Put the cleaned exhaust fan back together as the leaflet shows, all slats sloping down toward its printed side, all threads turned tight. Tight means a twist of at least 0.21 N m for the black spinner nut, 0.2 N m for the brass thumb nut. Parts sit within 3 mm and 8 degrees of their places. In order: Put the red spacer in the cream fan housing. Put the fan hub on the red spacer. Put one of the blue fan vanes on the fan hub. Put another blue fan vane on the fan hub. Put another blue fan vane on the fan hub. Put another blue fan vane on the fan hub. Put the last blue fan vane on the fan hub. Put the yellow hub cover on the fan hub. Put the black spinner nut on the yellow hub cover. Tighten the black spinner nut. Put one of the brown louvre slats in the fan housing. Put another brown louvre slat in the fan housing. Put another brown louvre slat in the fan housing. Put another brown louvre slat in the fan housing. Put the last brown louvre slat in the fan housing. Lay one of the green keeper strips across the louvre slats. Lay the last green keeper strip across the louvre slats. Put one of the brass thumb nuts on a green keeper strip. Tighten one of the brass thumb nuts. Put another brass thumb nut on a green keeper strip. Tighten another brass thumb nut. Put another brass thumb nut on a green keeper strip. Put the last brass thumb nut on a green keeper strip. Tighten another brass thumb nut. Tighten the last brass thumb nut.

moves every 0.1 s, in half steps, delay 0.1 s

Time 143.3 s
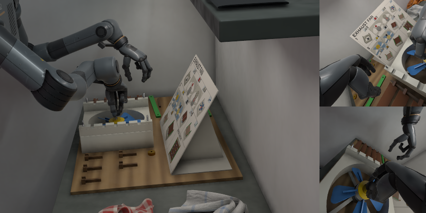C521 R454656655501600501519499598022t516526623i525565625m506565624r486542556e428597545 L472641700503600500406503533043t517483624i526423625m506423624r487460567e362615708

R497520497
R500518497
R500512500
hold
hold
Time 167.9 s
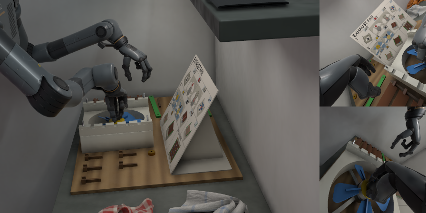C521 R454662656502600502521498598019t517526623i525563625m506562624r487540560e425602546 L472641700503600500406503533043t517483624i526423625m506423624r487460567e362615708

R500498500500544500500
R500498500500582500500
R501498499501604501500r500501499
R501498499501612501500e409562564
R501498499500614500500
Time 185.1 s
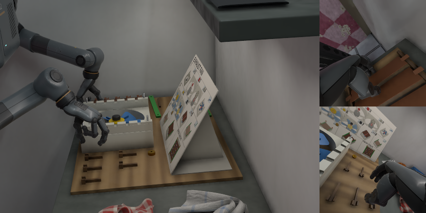C521 R441655590502600499598498479044t517516623i526577625m506577624r487541566e367613520 L424676717539592503591461509041t517482624i526426624m506424624r487460566e346595728

Li500496501
Li500495501
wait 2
Li501494500
hold
L499500501
L497500500499500499500i501494500
L497502500500500497500
L497502500500500497500
hold
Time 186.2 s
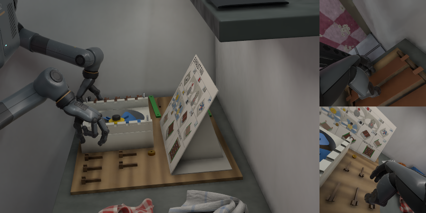C521 R441655590502600499598498479044t517516623i526577625m506577624r487541566e367613520 L424676717540592503591460509043t517483624i526423624m506423624r487460566e346594728

Li500495501
hold
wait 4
L499502499500498500500t500497500i500500501m500502501
Lt500491500i499508500m500508500
Lt500488500i499512500m500512500
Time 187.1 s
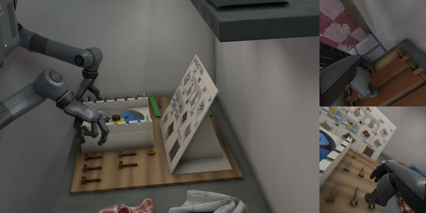C521 R441655590502600499598498479044t517516623i526577625m506577624r487541566e367613520 L424675717541591504591459510041t517482624i526424625m506424625r487460566e345594728

Lt500498499i500503499m500501499
Lt501495499i500501499m500501499r500500499
Lt501494498i500500499m500500499r500500497
Lt501492499i500503500m500503500
Lr500500497
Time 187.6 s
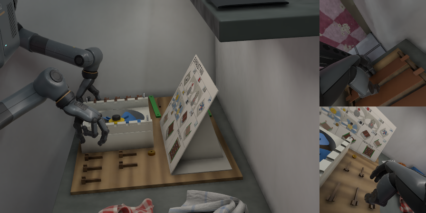C521 R441655590502600499598498479044t517516623i526577625m506577624r487541566e367613520 L424676716541591504591459510030t517476623i526430624m506429624r487460565e345594728

L500502500m500504499r500500497
hold
Lr500500497
Lr500500497
L500500500
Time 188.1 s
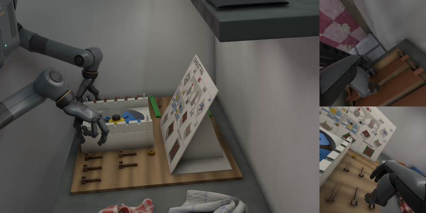C521 R441655590502600499598498479044t517516623i526577625m506577624r487541566e367613520 L424675716541591504591459510028t517476623i525432624m506429625r487460560e345594728

L500498500r500499498
L500492500
L500484500t500492499i500503500m500506499r500499499
L500466500
L501444499r500499499e490486507
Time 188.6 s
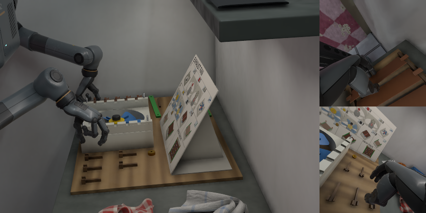C521 R441655590502600498598498479044t517516623i526577625m506577624r487541566e367613520 L424671717541591504591459510028t517475624i525432625m506429625r487459558e344593729

L501414499e488478511
L507394499500500497500e493466520
L523390493500500494500e511450533
L545396484501500489500e528462528
L571422471501500483500e547494514
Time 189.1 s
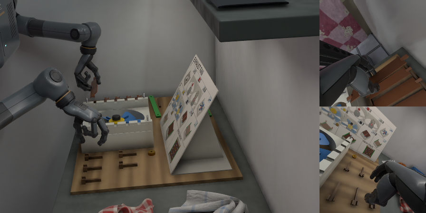C521 R441655590502600499598498479044t517516623i526577625m506577624r487541566e367613520 L427647715544590504589456510028t517475624i525432625m506429625r487458557e344585733

L591450460502500479500e565518503
L599476448504500480500e581532494
L599490437501500483500e591538484
L593496424e600540476
L583498413500502497500e609532468
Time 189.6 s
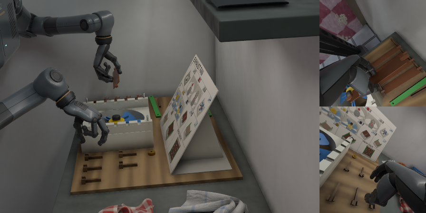C521 R441655590502600498598498479044t517516623i526577625m506577624r487541566e367613520 L454637700558581506581442509028t517475624i525432625m506429625r487458557e368592732

L574496403500502506500e622502473
L566496397497500514500e629480472
L555502391496500522500e633470462
L543512390496502528500e627462452
L532532398496500531500e606476438
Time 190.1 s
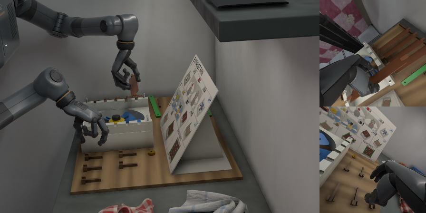C521 R441655590502600498598498479044t517516623i526577625m506577624r487541566e367613520 L470638674547588505588453508028t517475624i525432625m506429625r487458557e396590725

L520552412494500529500e576504426
L510556437495500521500
L505544463497500511500
L499526484
hold
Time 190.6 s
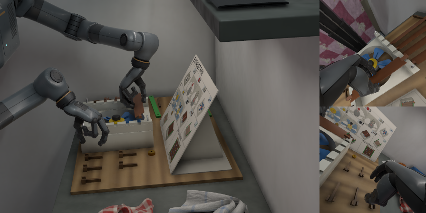C521 R441655590502600499598498479044t517516623i526577625m506577624r487541566e367613520 L473651656528596502595472510028t517475624i525432625m506429625r487458557e415590708

L500500500500500500500
hold
hold
hold
hold
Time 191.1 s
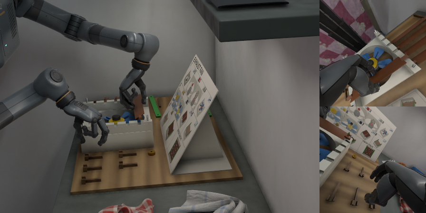C521 R441655590502600499598498479044t517516623i526577625m506577624r487541566e367613520 L473651656528596502595472510028t517475624i525432625m506429625r487458557e416590708

L497508500500502500500t501493498m500507497r500499499
L497516497501504501500
L499518496
L500518497
L501512501
Li500503499m500505499
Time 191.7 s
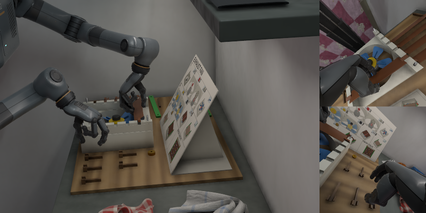C521 R441655590502600499598498479044t517516623i526577625m506577624r487541566e367613520 L473655656527596503596473508028t517475623i525432625m506429625r486457556e416591706

hold
L500500500
hold
hold
Lt500496499i500502499m500503499
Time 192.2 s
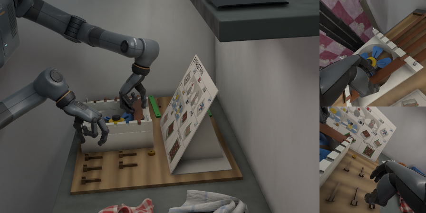C521 R441655590502600499598498479044t517516623i526577625m506577624r487541566e367613520 L473655656527596502596472508028t517474623i525432625m506429625r486457556e416591706

Lt501500500i500500501m500500499
Lt500501500i500499500m500499500
Lt500502500i500498500m500498500
Lt500503500i500497499m500498500
Lt500503500i500496500m500497500r500500501
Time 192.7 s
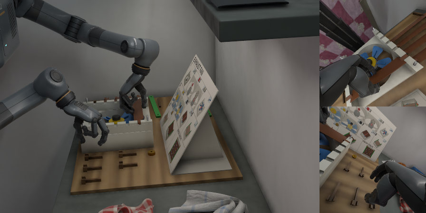C521 R441655590502600499598498479044t517516623i526577625m506577624r487541566e367613520 L473655656527596503596472508031t517476623i526430625m506428625r486457556e416591706

Lt500505500i501494500m500497500r500501505
Li500496500r500503506
Lr500502507
Lr500501506
Lm500500499
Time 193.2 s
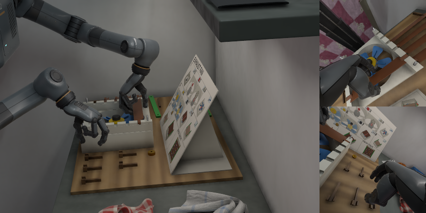C521 R441655590502600499598498479044t517516623i526577625m506577624r487541566e367613520 L473655656527596502596472508040t517481623i526425625m506424625r487459563e416591706

hold
L497486500r500500501
L494464500
L487456509e500470530
L478462526e492464545
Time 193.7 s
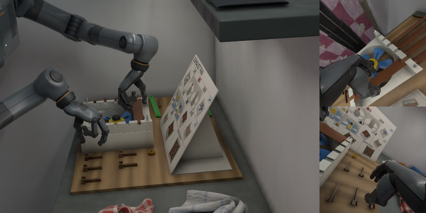C521 R441655590502600499598498479044t517516623i526577625m506577624r487541566e367613520 L472650656528596502596472508040t517481623i526425625m506424624r487459566e415590707

L471484540t500502500i500499500m500499500
L467508544499500501500
L473516533i500499500
L488510516
hold
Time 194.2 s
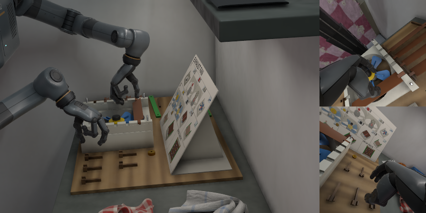C521 R441655590502600498598498479044t517516623i526577625m506577624r487541566e367613520 L465649665527596502596473508043t517483623i526424625m506423624r487459566e410586718

hold
hold
L492478500
L486454499
L477430499e501454528
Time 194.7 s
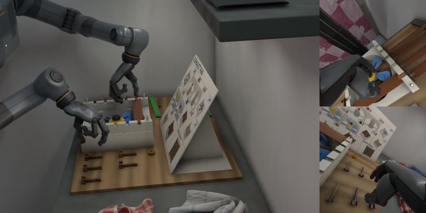C521 R441655590502600499598498479044t517516623i526577625m506577624r487541566e367613520 L464645665527596502596473508043t517483623i526424625m506423624r487459566e409585719

L466414496e501438534
L454420494500500500500e493436536
L442438493e484450533
L445464496e480472526
L453486496
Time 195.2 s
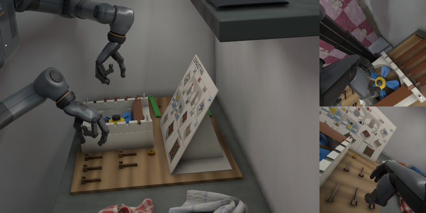C521 R441655590502600499598498479044t517516623i526577625m506577624r487541566e367613520 L452627664528596502596472508043t517483623i526424625m506423624r487459566e407571728

L473498497
hold
hold
hold
hold
